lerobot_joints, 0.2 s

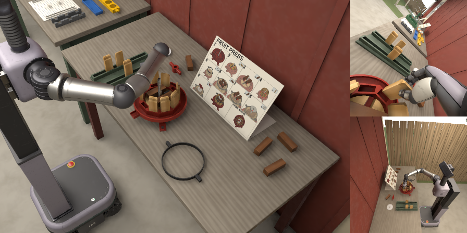R joints 85 52 93 85 -68 -61 -46, 542 -133 177, 0 -1 -100, 30 95 0, 11, tips 12 27 104, 20 50 106, 5 51 105, -8 36 47. Torso joints 825. Base. Camera -82 -1151 1245, 38 52 -77, 81 -59 0
{"j1.pos": 84.7, "j2.pos": 52.3, "j3.pos": 93.4, "j4.pos": 85.4, "j5.pos": -67.8, "j6.pos": -61.4, "j7.pos": -46.0, "grip.pos": 14, "thumb_x.pos": 12.4, "thumb_y.pos": 26.7, "thumb_z.pos": 104.4, "index_x.pos": 19.5, "index_y.pos": 49.8, "index_z.pos": 105.8, "middle_x.pos": 4.8, "middle_y.pos": 50.6, "middle_z.pos": 104.7, "ring_x.pos": -8.3, "ring_y.pos": 36.1, "ring_z.pos": 47.2, "t1.pos": 824.5, "forward.pos": 0.0, "left.pos": 0.0, "turn_left.pos": 0.0}

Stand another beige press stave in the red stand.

{"j1.pos": 84.6, "j2.pos": 52.5, "j3.pos": 93.4, "j4.pos": 85.3, "j5.pos": -67.5, "j6.pos": -61.3, "j7.pos": -45.8, "grip.pos": 0, "thumb_x.pos": 14.8, "thumb_y.pos": 45.2, "thumb_z.pos": 97.6, "index_x.pos": 17.9, "index_y.pos": 39.7, "index_z.pos": 102.4, "middle_x.pos": 5.2, "middle_y.pos": 44.0, "middle_z.pos": 101.6, "ring_x.pos": -8.2, "ring_y.pos": 36.2, "ring_z.pos": 47.1, "t1.pos": 824.5, "forward.pos": 0.2, "left.pos": -0.1, "turn_left.pos": 0.0}
